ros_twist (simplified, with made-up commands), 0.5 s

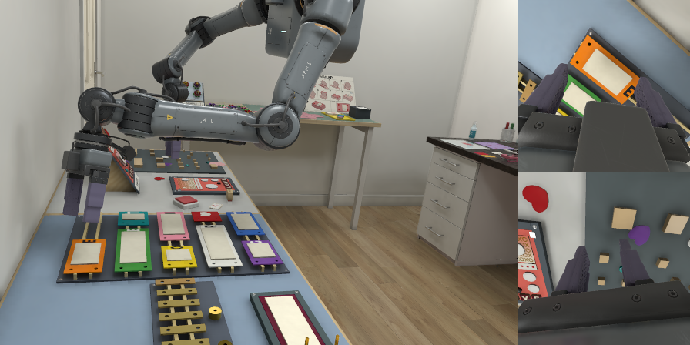R 338 -268 881, 0 0 -100, 29 -96 0, 43. L 567 390 927, 13 30 -95, 45 -87 -21, 94. Base. Camera 475 1273 1276, -27 -92 -27, -96 25 10

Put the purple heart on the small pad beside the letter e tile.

right_twist: {linear: {x: 0.021, y: -0.098, z: -0.020}, angular: {x: 0.00, y: 0.01, z: 0.20}}
right_gripper: {position: 0.043}
left_twist: {linear: {x: 0.000, y: 0.000, z: 0.000}, angular: {x: 0.00, y: 0.00, z: 0.00}}
left_gripper: {position: 0.094}
cmd_vel: {linear: {x: 0.000, y: 0.000}, angular: {z: 0.000}}
